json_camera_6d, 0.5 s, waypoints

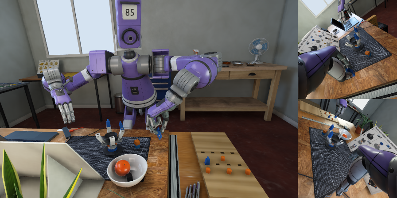R -394 84 778, 4 95 32, 63 22 -74, 96, tips 15 -12 123, 21 106 124, 4 106 125, -13 107 122. L 36 124 628, 5 95 31, 100 -5 -1, 8, tips 15 -32 124, 25 -56 126, 6 -56 125, -10 -43 56. Base. Camera 479, -4 -95 -32
{"right": {"position": [-0.394, 0.084, 0.778], "rotation": [0.773, -0.228, 0.592, 0.633, 0.224, -0.741], "gripper": 0.096, "thumb": [0.015, -0.012, 0.123], "index": [0.021, 0.106, 0.124], "middle": [0.004, 0.106, 0.125], "ring": [-0.013, 0.107, 0.122]}, "left": {"position": [0.036, 0.124, 0.628], "rotation": [-0.010, -0.309, 0.951, 0.999, -0.054, -0.007], "gripper": 0.008, "thumb": [0.015, -0.032, 0.124], "index": [0.025, -0.056, 0.126], "middle": [0.006, -0.056, 0.125], "ring": [-0.010, -0.043, 0.056]}, "base": [0.000, 0.000, 0.000]}

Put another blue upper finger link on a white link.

{"right": {"position": [-0.394, 0.085, 0.778], "rotation": [0.773, -0.229, 0.591, 0.633, 0.223, -0.741], "gripper": 0.096, "thumb": [0.015, -0.012, 0.123], "index": [0.021, 0.106, 0.124], "middle": [0.004, 0.106, 0.125], "ring": [-0.013, 0.107, 0.122]}, "left": {"position": [-0.051, 0.114, 0.639], "rotation": [0.503, -0.293, 0.813, 0.862, 0.107, -0.495], "gripper": 0.000, "thumb": [0.016, -0.044, 0.121], "index": [0.023, -0.049, 0.124], "middle": [0.005, -0.051, 0.123], "ring": [-0.010, -0.043, 0.055]}, "base": [0.000, 0.000, 0.000]}
